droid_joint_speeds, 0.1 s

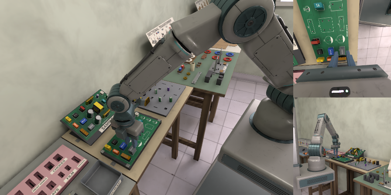R joints -56 40 -13 94 11 48 117, 434 406 878, 0 0 -100, -98 -22 0, 25. Torso joints 492. Base. Camera 99 608 1398, 57 -53 -63, -73 -68 -9

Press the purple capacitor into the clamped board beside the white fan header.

[0.27, -0.21, -0.02, 0.35, -0.01, -0.14, -0.33, 0.78, 0.000, 0.000, 0.000, 0.00]
